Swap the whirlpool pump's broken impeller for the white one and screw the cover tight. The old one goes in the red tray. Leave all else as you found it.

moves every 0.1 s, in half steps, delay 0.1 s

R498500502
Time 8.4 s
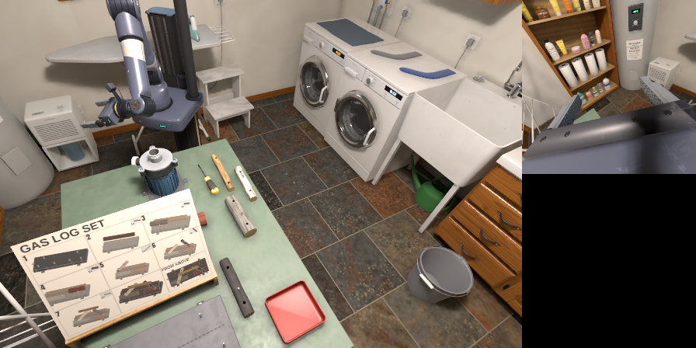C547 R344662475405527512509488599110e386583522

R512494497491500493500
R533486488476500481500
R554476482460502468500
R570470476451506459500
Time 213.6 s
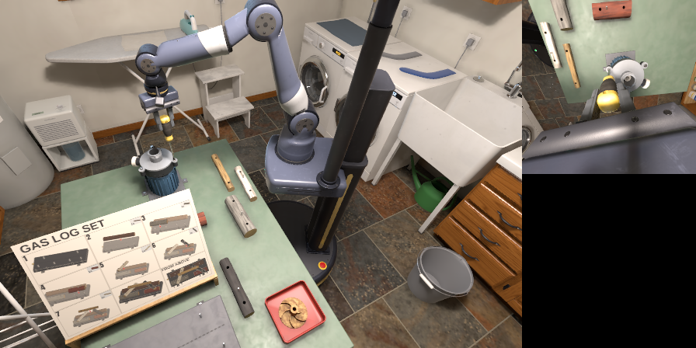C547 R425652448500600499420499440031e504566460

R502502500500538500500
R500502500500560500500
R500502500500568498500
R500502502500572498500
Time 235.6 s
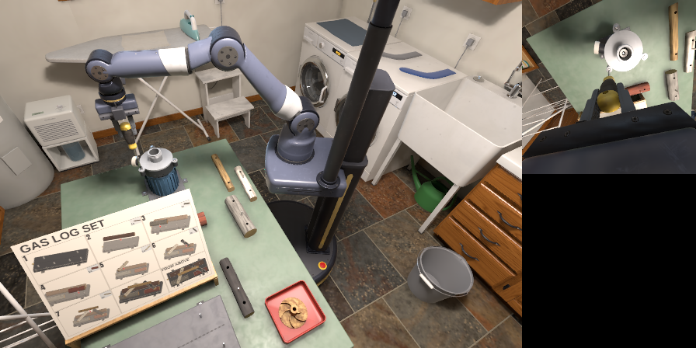C547 R397652436500600500596500529031e479585452

R506502501500620500500
R504502500500620500500
R504502500500620500500
R504502498500620500500
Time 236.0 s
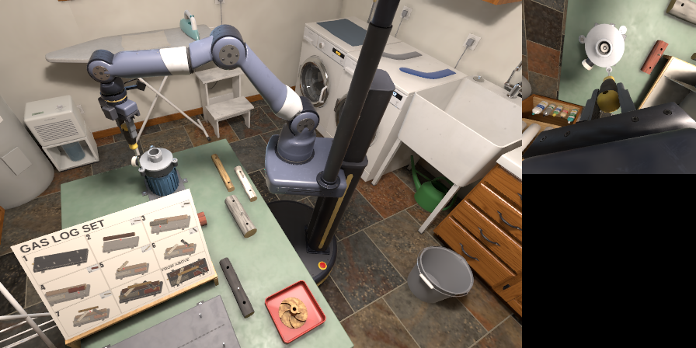C547 R398652435500600500583500444031e480584452

R504502498500620500500
R502502498500618500500
R500502498500620500500
R500502498500622500500
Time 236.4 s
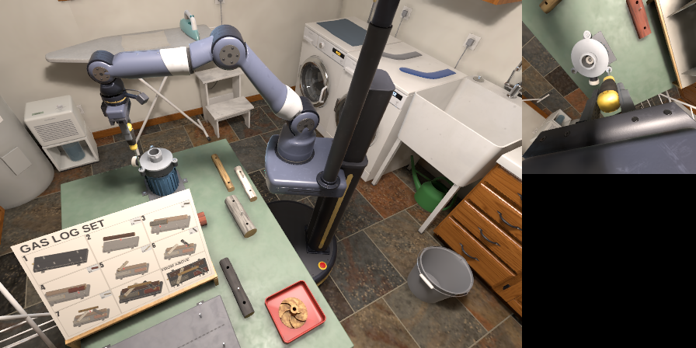C547 R398652434500600500510500400031e480584452

R500502500500620500500
R498502500500620500500
R498502500500622500500
R498502500502620500500
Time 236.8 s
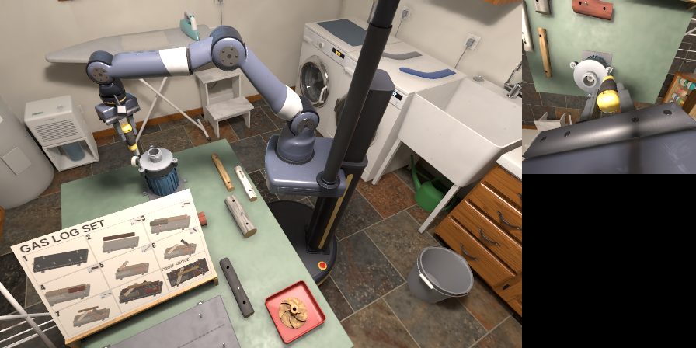C547 R398652433500600500428500430031e480584452

R498502502500620500500
R496502504500622498500
R497502506500620498500
R498502504500612498500
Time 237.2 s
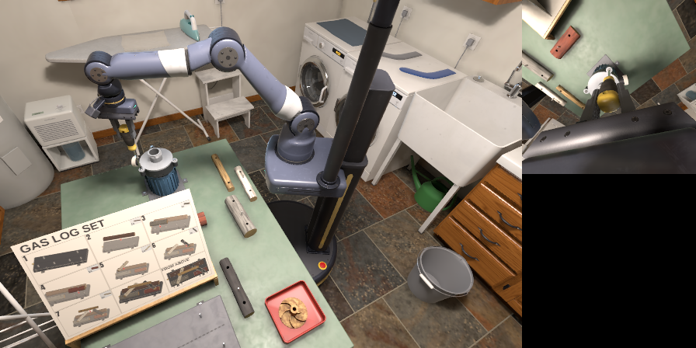C547 R397652433500600500401500511031e479585451

R500502504502572500500
hold
R502502504500506500500
hold
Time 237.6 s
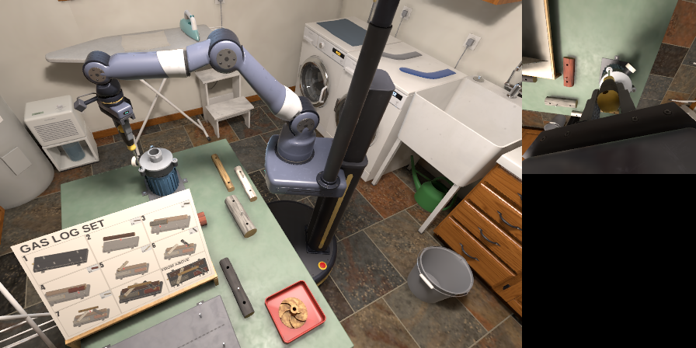C547 R396652433500600500420500560031e478586451

hold
R504492502502504500500
R504484502502500500500
R504484502500456500500
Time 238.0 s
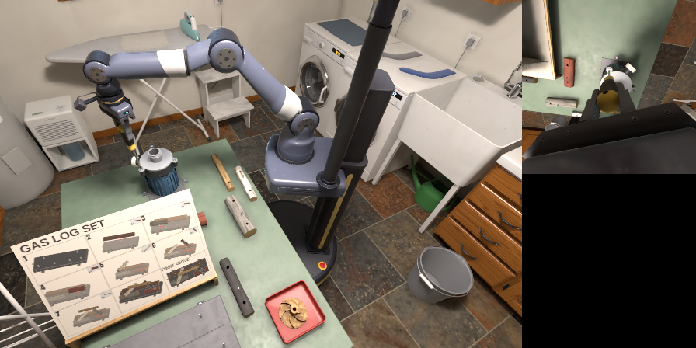C547 R396652433500600500421500561031e478586451

R506492501500408500500
R506496501500386500500
R506498501500382500500
R508498501498382500500
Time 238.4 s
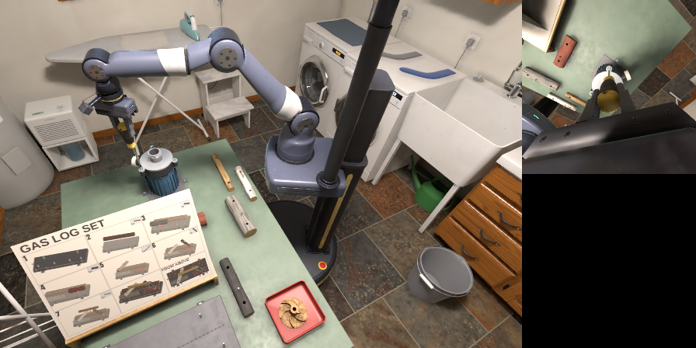C547 R397650433500600501400500510031e479585451

R508496503498380500500
R507496505500380502500
R505498506500382502500
R506498503500382500500
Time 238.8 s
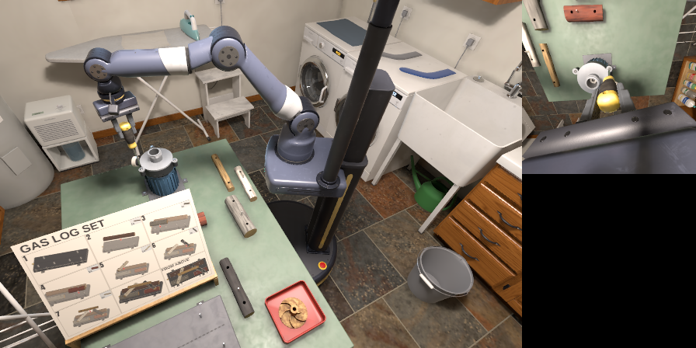C547 R398650434500600500430500429031e480584452

R505498506500382500500
R503498508500380500500
R503498508500382500500
R503498506500382502500
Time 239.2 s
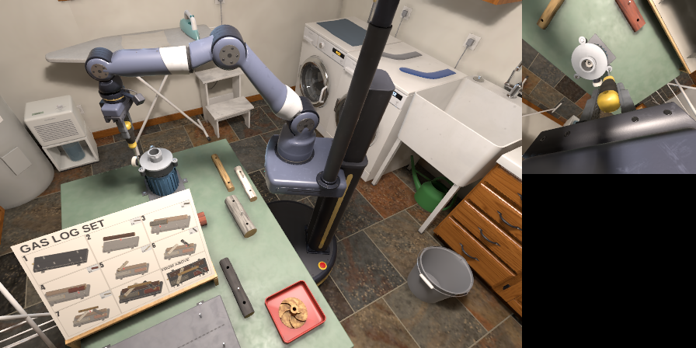C547 R398650435500600500512500401031e480584452

R500498504500380502500
R498496504500380500500
R498498504500382500500
R498498504500382502500
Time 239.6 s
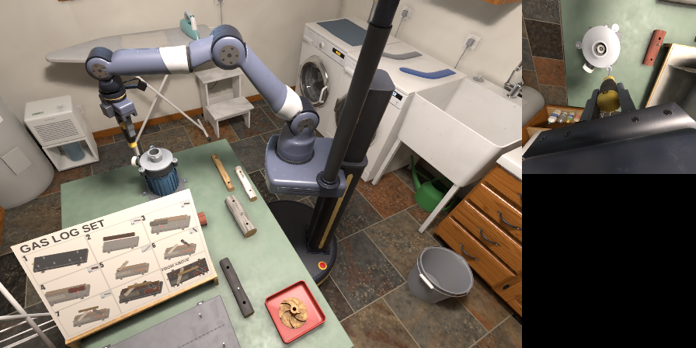C547 R398650435500600500585500447031e480584452

R498498504500380502500
R498498502500380502500
R498498500500380500500
R498496498500380500500
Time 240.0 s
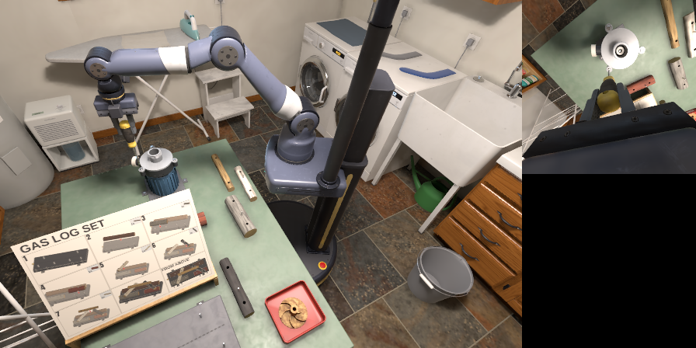C547 R397650436500600500595500532031e479585453

R500498498500390502500
R502508500500430502500
R502514502500482500500
R502512504498546500500
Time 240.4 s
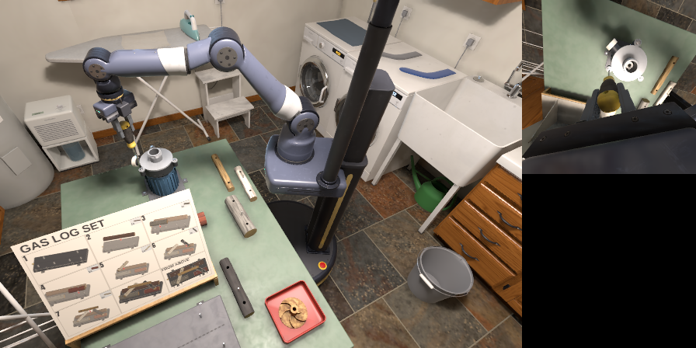C547 R396651435500600500548500588031e479585452

R505504506500594500500
R506502503500616500500
R506502503500620500500
R506502501500620500500
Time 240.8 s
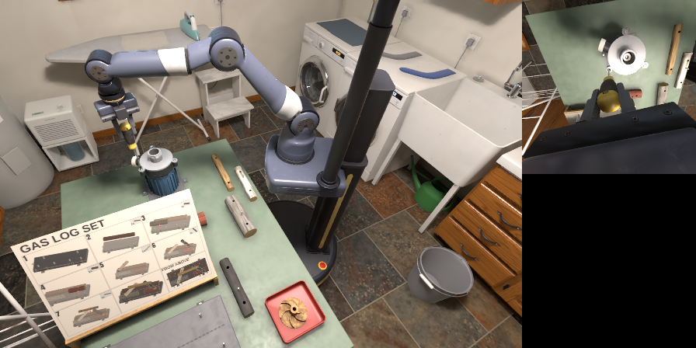C547 R397652436500600500587500550031e479585452

R506502501500620500500
R506502499500620500500
R504502500500620500500
R504502500500618500500
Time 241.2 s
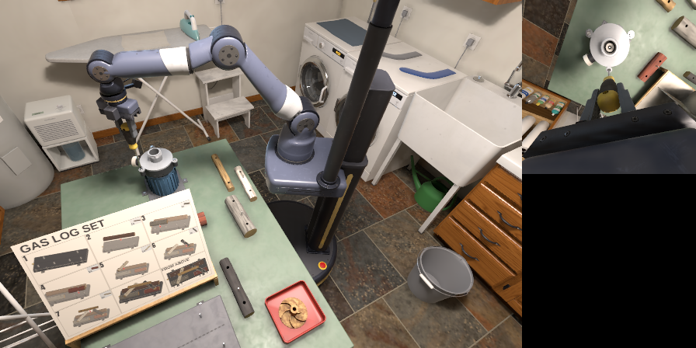C547 R398652435500600500593500463031e480584452

R504502500500620500500
R504502498500620500500
R502502498500622500500
R500502498500622500500
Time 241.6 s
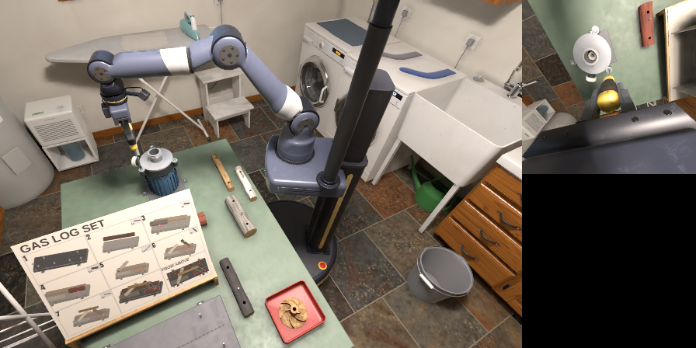C547 R398652435500600500531500405031e480584452

R500502498500620500500
R500502498502620500500
R500502500500618500500
R498502502500620500500
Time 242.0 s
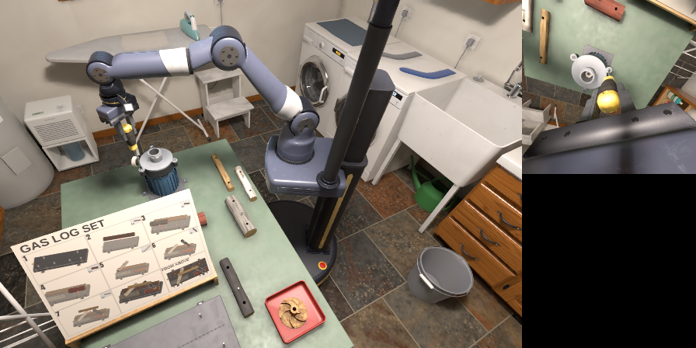C547 R398652433500600500446500416031e480584452

R498502502500622500500
R496502502502620498500
R496502502500620498500
R498502504500622500500
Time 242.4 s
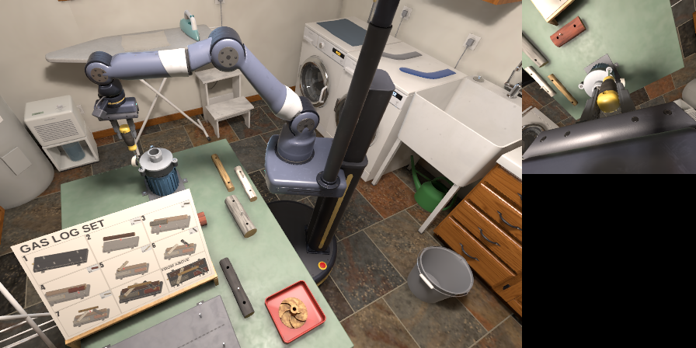C547 R397652433500600500401500489031e479585451

R501502506500612500500
R500502504500572500500
hold
R502502502502506500500
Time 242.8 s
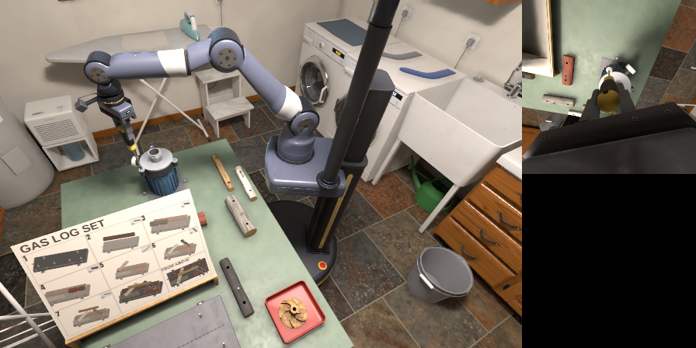C547 R396652434500600500419500559031e479586452

hold
hold
R502492504500504500500
R502484504500500500500
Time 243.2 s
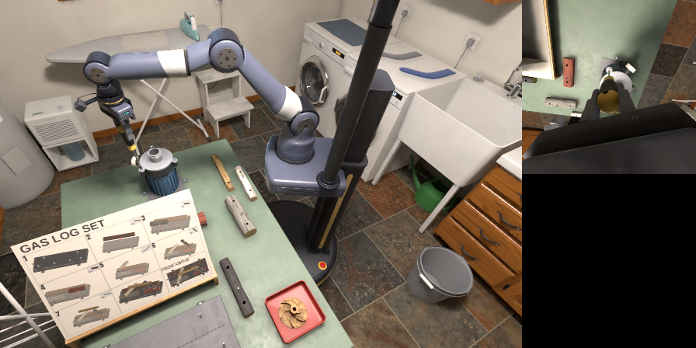C547 R396652433500600500420500561031e479586451

R504484502500456500500
R506492499500408500500
R506496499500386500500
R508496501500384500500
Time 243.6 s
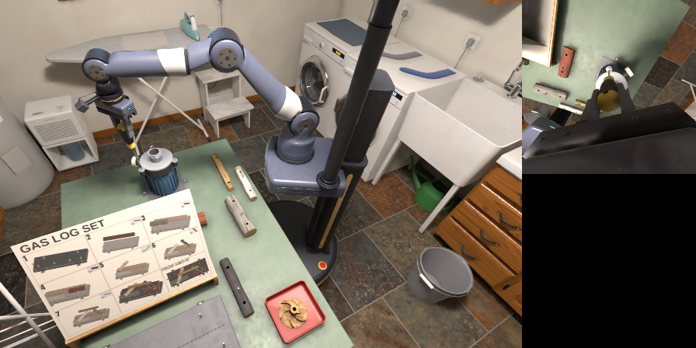C547 R397650433500600500405500531031e479585451

R508498503500382500500
R506498503500380500500
R507498505500380500500
R507496505500380500500
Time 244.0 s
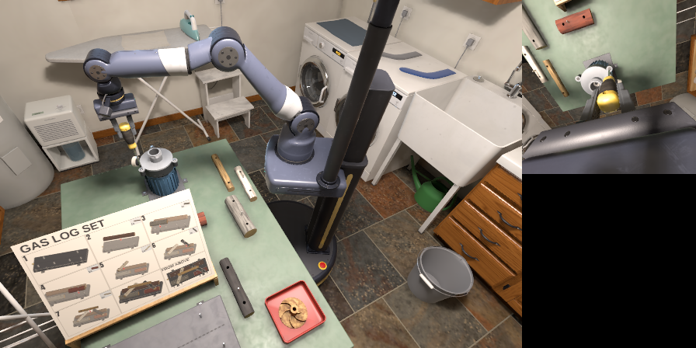C547 R398650433500600500415500447031e480585451

R505496506498380500500
R505498506498380500500
R505498507500380502500
R503498506500382502500
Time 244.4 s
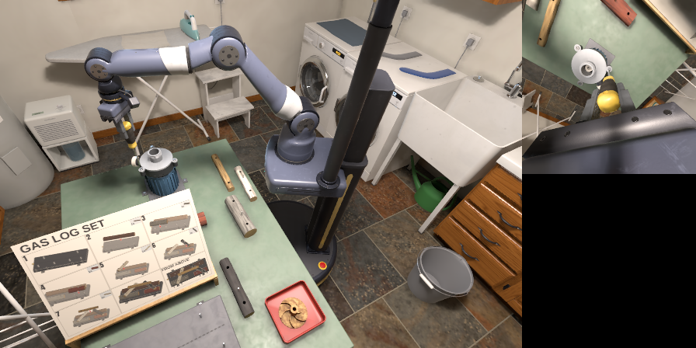C547 R398650434500600500489500401031e480584452

R501498506500382500500
R501498506500380500500
R501498506500382502500
R498498504500380502500
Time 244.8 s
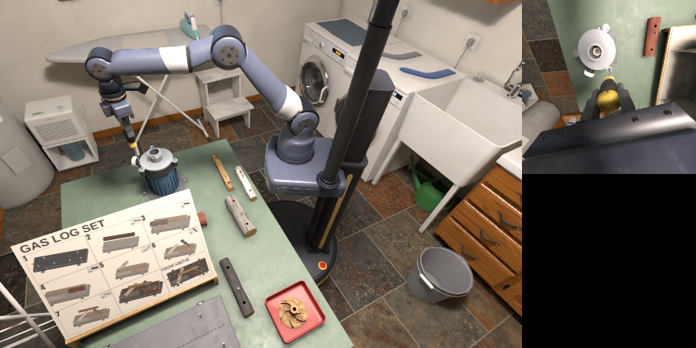C547 R398650435500600500571500429031e480584452

R498498502500380500500
R498498502500380500500
R498498502500382502500
R498496500500380502500
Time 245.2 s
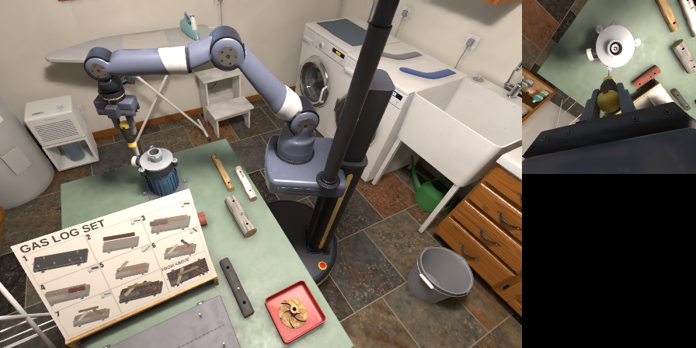C547 R397650436501600500599499510031e479585452

R498496498500380502500
R498498498500390500500
R500508500500430500500
R502516502498482500500
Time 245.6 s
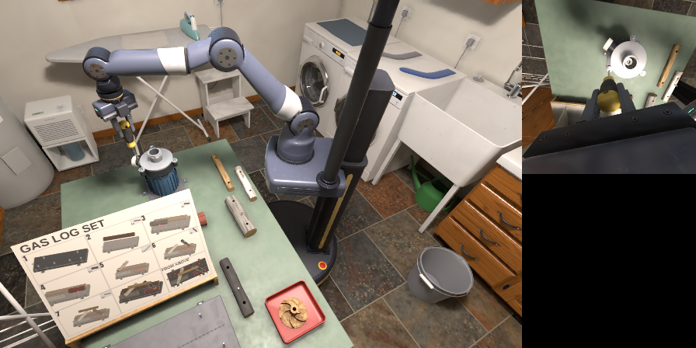C547 R396650435500600500556500583031e479586452

R504512504498544500500
R507502505500592500500
R506502503500614500500
R506502503500620500500
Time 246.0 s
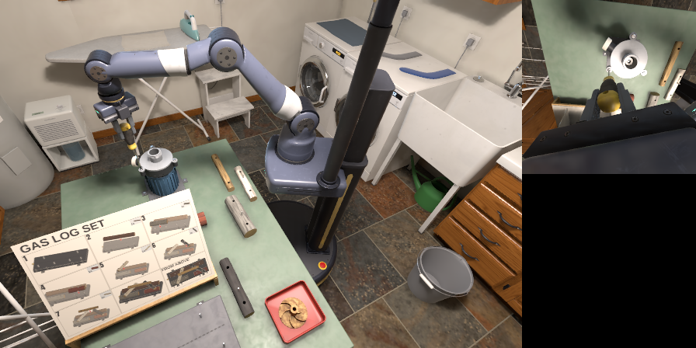C547 R396652435500600500574500567031e479585452

R506502501500622500500
R506502501500620500500
R506502499500620500500
R506502499500622500500
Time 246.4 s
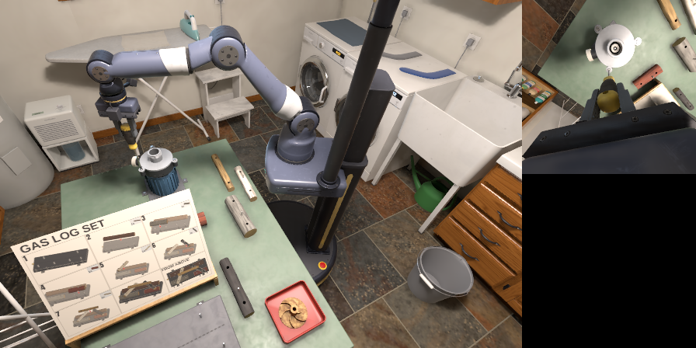C547 R398652435500600500599500486031e480584453

R504502500500620500500
R504502500500622500500
R502502498500622500500
R502502498500612500500
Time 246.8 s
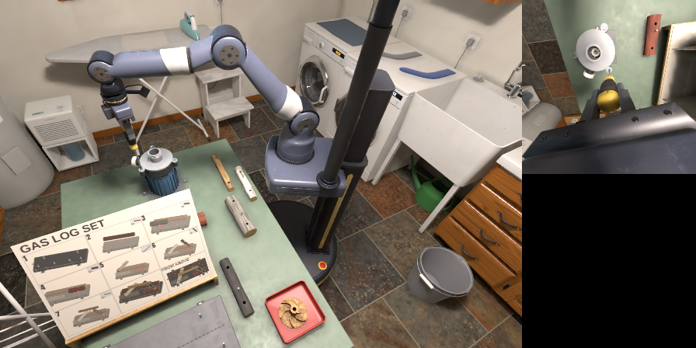C547 R398652435500600500551500414031e480584452

R502502500500570500500
R502502502500526500500
hold
hold
